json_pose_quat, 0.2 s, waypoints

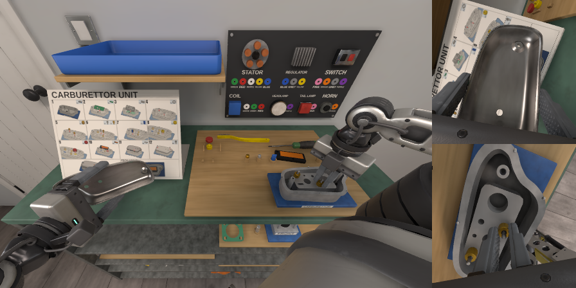R 176 -449 87, 0 1 -100, -100 -1 0, 14. L 446 45 135, 71 -68 -20, -25 3 -97, 89. Base. Head -33 40. Camera 111 -46 451, 64 -42 -64, -54 -84 0
{"right": {"position": [0.176, -0.449, 0.087], "rotation": [0.003, -0.710, 0.704, 0.003], "gripper": 0.014}, "left": {"position": [0.446, 0.045, 0.135], "rotation": [0.202, -0.359, 0.688, -0.598], "gripper": 0.089}, "base": [0.000, 0.000, 0.000], "head": [-0.575, 0.698]}

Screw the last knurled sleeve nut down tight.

{"right": {"rotation": [0.003, -0.682, 0.732, 0.003], "gripper": 0.000}, "left": {"rotation": [0.202, -0.359, 0.687, -0.598], "gripper": 0.079}}
